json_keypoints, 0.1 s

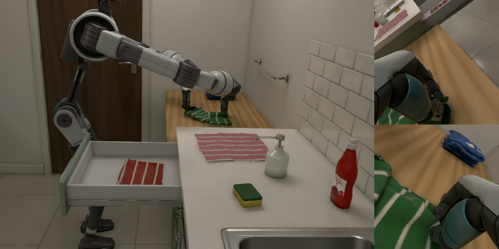R 830 44 820, 0 2 -100, 23 97 2, 4, tips 23 49 151, 29 72 153, 6 73 153. L 585 109 876, 0 -3 -100, 16 99 -3, 0, tips 22 -51 151, 29 -70 154, 6 -67 153. Base. Camera 95 -2014 1503, 22 92 -33, 98 -22 5
{"right": {"points": [829.7, 41.5, 939.7, 827.6, 32.7, 819.5, 833.0, 55.6, 820.0], "thumb": [22.7, 48.6, 150.7], "index": [29.4, 72.3, 152.9], "middle": [6.0, 73.0, 153.0]}, "left": {"points": [585.4, 112.5, 996.1, 586.6, 118.4, 875.9, 583.4, 98.7, 876.5], "thumb": [21.5, -51.2, 151.4], "index": [29.3, -69.8, 153.6], "middle": [5.8, -67.4, 152.6]}, "base": [0.0, 0.0, 0.000]}

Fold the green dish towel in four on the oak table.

{"right": {"points": [829.5, 40.6, 942.7, 827.7, 33.5, 822.5, 832.3, 52.9, 823.0], "thumb": [22.6, 51.9, 149.7], "index": [29.3, 69.9, 152.3], "middle": [6.0, 72.4, 152.8]}, "left": {"points": [585.8, 112.7, 996.1, 587.0, 118.6, 875.8, 583.7, 98.9, 876.5], "thumb": [22.8, -57.2, 149.5], "index": [29.2, -64.3, 151.6], "middle": [5.8, -67.7, 152.3]}, "base": [-0.1, 0.0, 0.000]}
